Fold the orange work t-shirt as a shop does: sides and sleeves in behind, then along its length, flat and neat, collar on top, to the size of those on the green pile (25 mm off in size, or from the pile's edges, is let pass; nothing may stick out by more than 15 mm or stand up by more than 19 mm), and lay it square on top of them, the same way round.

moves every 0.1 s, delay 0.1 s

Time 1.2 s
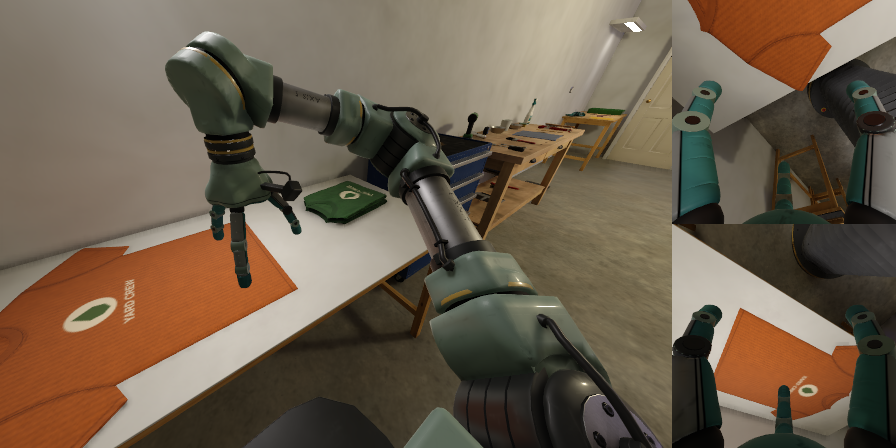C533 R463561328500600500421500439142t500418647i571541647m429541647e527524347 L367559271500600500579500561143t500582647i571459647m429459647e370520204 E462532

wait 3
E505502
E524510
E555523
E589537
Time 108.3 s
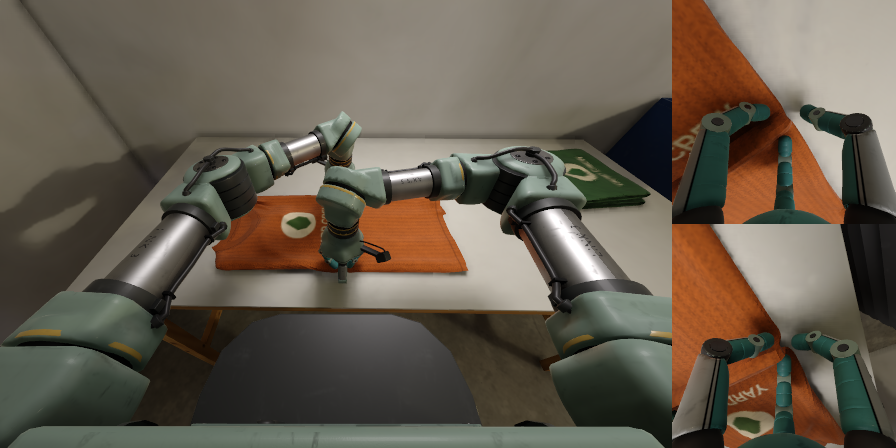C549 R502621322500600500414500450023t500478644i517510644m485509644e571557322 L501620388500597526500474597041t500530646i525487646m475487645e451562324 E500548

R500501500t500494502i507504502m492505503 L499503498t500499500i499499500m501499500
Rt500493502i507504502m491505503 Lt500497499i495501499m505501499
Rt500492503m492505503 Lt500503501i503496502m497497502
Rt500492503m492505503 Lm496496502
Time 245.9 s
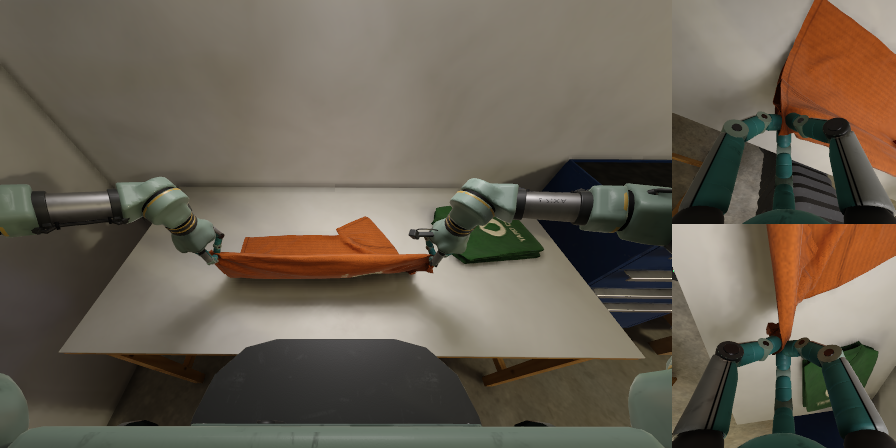C549 R568636340500599513550489586000t500488645i503504642m493503644e622553293 L412636340500599514551489585002t500510644i506495643m492495643e369546285 E500548

R501518477498500500500 L500517476498500500500
R501518478498500500500 L500518476498499500500
R500519477498500500500 L501519476498499500500
R500519478498500500500e501508498 L501519477498500500500e496517493
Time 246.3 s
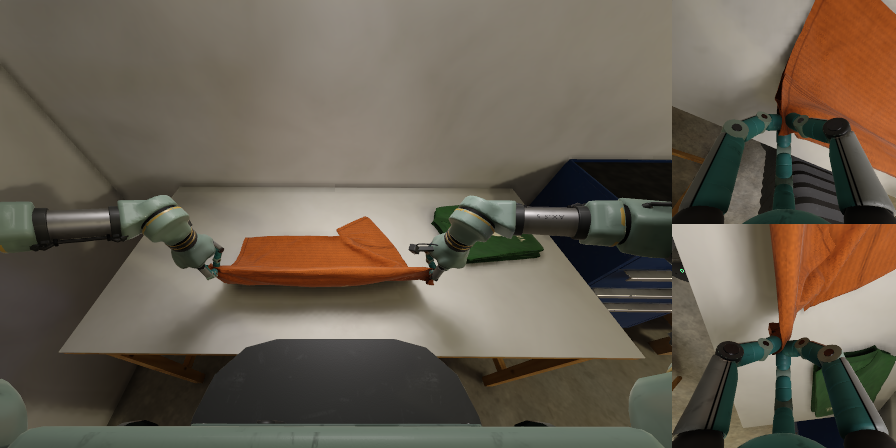C549 R568643333500599511550491586000t500488645i503504642m493503644e623556291 L412643333499599511550490586002t500510644i506495643m492495643e368550283 E500548

R500520477e502514496 L501520476498500500500
R500520478498500500500 L500520476498500500500
R500520477 L500520476
R500520477498500500500 L500519477498500500500
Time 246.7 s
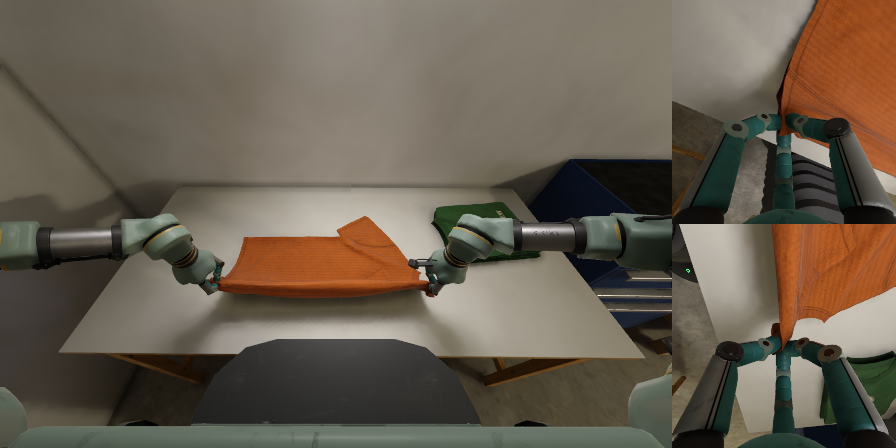C549 R568650326500600509550492586000t500488645i503504642m493503644e624560290 L412649326499600509550492586002t500510644i506495643m492495643e366555280 E500548

R501520477 L500519477
R501520478498500500500 L500520477
R500519478 L500520477499500500500
R500519478 L500519477498500499500
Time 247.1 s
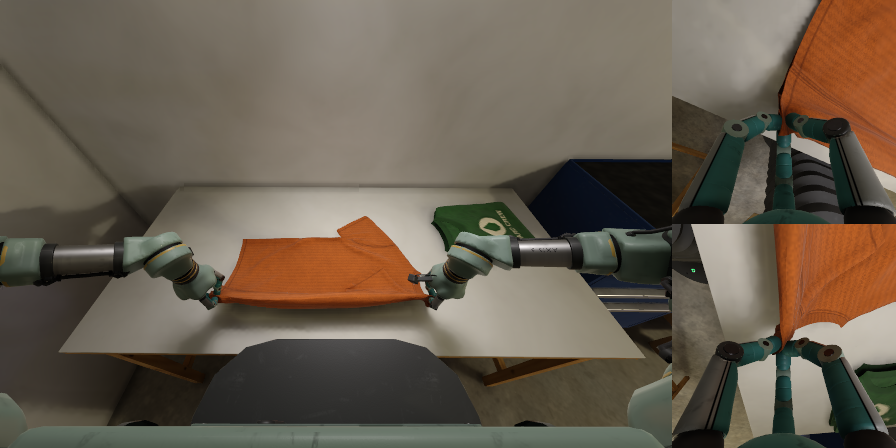C549 R568657319500600507550494587000t500488645i503504642m493503644e625564288 L412656318499600507550494586002t500510644i506495643m492495643e365558278 E500548

R500519478499500500500 L500519477
R500519479 L500518478
R500518479498500501500 L501518479499500500500
R500518480 L500517480
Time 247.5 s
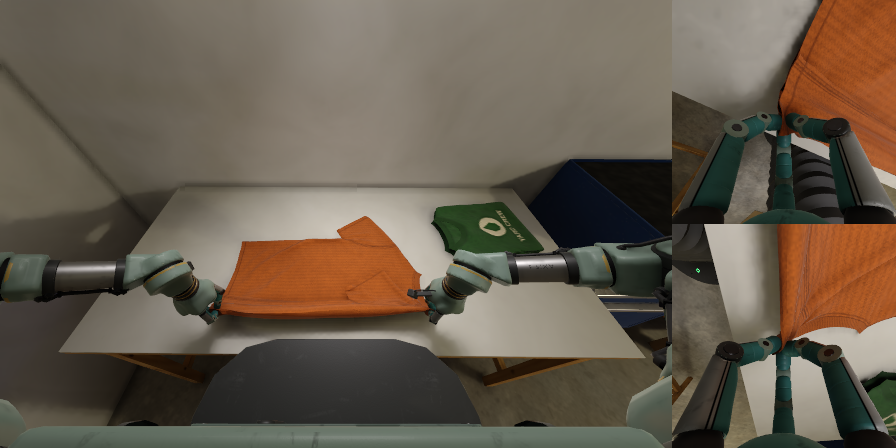C549 R568663312500600506550495587000t500488645i503504642m493503644e625569287 L412663311500600506550495586002t500510644i506495643m492495643e364562276 E500548

R501517480 L500517481499500500500
R501517481499500500500 L500517482499500500500
R501516482 L500516482498500500500
R500516482499500500500 L500515483
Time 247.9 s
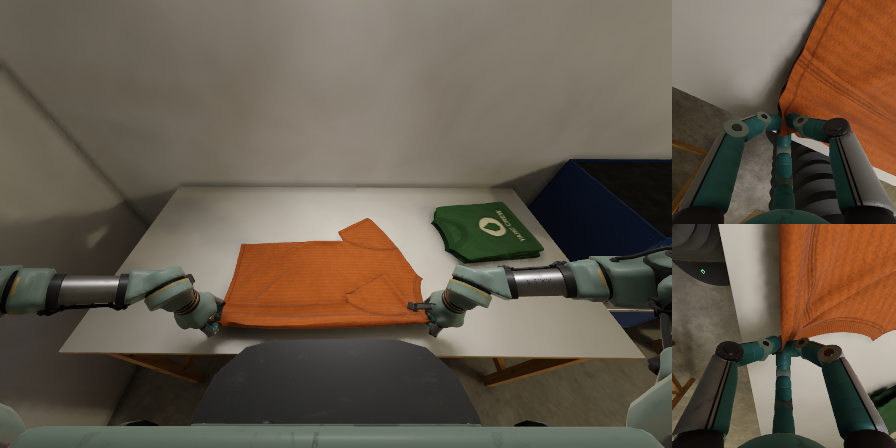C549 R568669306500600504550497587000t500488645i503504642m493503644e625573285 L412669305500600504550496587002t500510644i506495643m492495643e364566275 E500548

R500515484499500500500 L500515484e501513496
R500514485 L501514486
R500513486499500500500 L500513487499500500500
R500512486499500500500 L500512488
